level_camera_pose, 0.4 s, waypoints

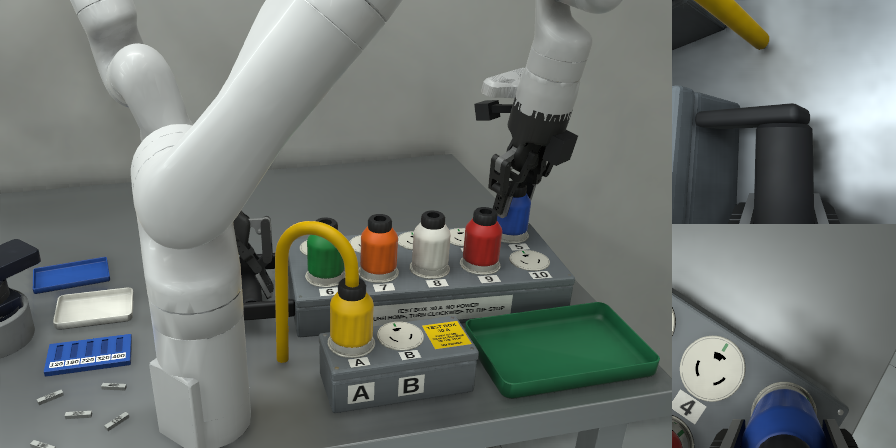R 253 435 918, -12 98 13, 75 0 66, 47. L -116 523 818, 44 87 -23, -90 42 -13, 29. Camera 557, 0 46 89, 100 0 0
R563609480488598513575500566047 L471631455544587477410542487029

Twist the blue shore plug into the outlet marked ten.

R563609480486598510559500581037 L471630455544587477410542486000
